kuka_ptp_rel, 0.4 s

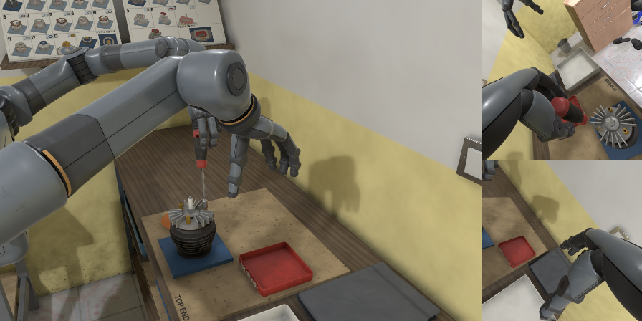R joints 69 111 -45 119 112 -65 13, 515 -334 418, 0 0 -100, 94 35 0, 96, tips 17 -13 122, 29 106 123, 6 107 125, -18 107 121. L joints 93 58 -67 97 123 -68 -32, 550 15 353, 1 1 -100, 1 100 1, 40, tips 17 -18 123, 26 -75 125, 6 -75 125, -13 -40 66. Torso joints 722. Base. Camera 223 -862 738, 40 81 -43, 89 -45 -2

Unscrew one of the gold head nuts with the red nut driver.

R: PTP_REL {A1 0.22, A2 -0.17, A3 0.27, A4 0.46, A5 -0.36, A6 -0.30, A7 0.74}
L: PTP_REL {A1 -1.33, A2 -11.51, A3 5.81, A4 -16.72, A5 5.46, A6 -21.34, A7 -28.16}
L: GRIP(23.5)
L: SET_thumb({thumb_x 0.0, thumb_y -5.0, thumb_z 0.1})
L: SET_index({index_x -0.9, index_y 7.0, index_z 0.0})
L: SET_middle({middle_x 0.0, middle_y 7.3, middle_z 0.1})
